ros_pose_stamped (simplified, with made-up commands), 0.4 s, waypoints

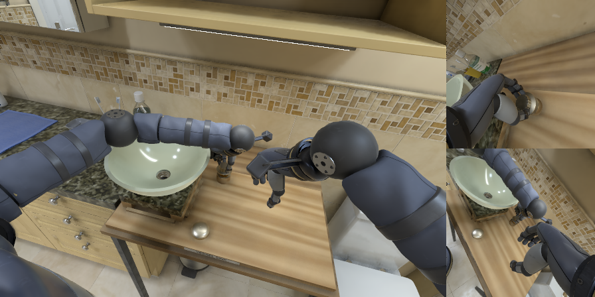R 428 -177 1133, 1 0 -100, 73 68 1, 47, tips 15 15 124, 21 78 125, 4 78 125, -13 79 122, -27 80 110. L 624 0 962, 0 0 -100, -64 -76 0, 30, tips 15 -23 124, 23 -69 125, 6 -69 125, -10 -40 65, -21 -39 59. Camera 107 -207 1481, 72 31 -62, 44 -89 7
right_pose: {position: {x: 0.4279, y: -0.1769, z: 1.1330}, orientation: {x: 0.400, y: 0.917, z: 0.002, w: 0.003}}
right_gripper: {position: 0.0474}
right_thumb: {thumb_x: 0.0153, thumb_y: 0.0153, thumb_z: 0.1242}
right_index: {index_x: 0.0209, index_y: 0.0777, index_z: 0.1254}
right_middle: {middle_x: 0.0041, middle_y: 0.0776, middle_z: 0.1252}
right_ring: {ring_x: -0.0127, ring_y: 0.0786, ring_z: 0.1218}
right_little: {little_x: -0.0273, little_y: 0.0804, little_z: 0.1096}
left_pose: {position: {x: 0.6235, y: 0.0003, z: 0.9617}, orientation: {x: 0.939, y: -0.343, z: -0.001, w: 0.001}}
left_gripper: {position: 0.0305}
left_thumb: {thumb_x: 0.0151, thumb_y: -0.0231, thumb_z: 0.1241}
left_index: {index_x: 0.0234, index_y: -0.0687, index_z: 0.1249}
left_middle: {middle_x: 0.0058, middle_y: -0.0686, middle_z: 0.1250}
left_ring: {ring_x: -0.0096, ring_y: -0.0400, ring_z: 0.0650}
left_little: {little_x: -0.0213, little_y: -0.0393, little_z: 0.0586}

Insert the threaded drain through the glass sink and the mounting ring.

right_pose: {position: {x: 0.4278, y: -0.1768, z: 1.1330}, orientation: {x: 0.400, y: 0.917, z: 0.002, w: 0.003}}
right_gripper: {position: 0.0475}
right_thumb: {thumb_x: 0.0151, thumb_y: 0.0147, thumb_z: 0.1240}
right_index: {index_x: 0.0209, index_y: 0.0779, index_z: 0.1252}
right_middle: {middle_x: 0.0041, middle_y: 0.0772, middle_z: 0.1251}
right_ring: {ring_x: -0.0127, ring_y: 0.0788, ring_z: 0.1218}
right_little: {little_x: -0.0274, little_y: 0.0805, little_z: 0.1096}
left_pose: {position: {x: 0.6237, y: -0.0001, z: 0.9805}, orientation: {x: 0.939, y: -0.343, z: -0.001, w: 0.001}}
left_gripper: {position: 0.0144}
left_thumb: {thumb_x: 0.0203, thumb_y: -0.0663, thumb_z: 0.1059}
left_index: {index_x: 0.0209, index_y: -0.0466, index_z: 0.1179}
left_middle: {middle_x: 0.0052, middle_y: -0.0476, middle_z: 0.1159}
left_ring: {ring_x: -0.0095, ring_y: -0.0399, ring_z: 0.0607}
left_little: {little_x: -0.0204, little_y: -0.0403, little_z: 0.0551}
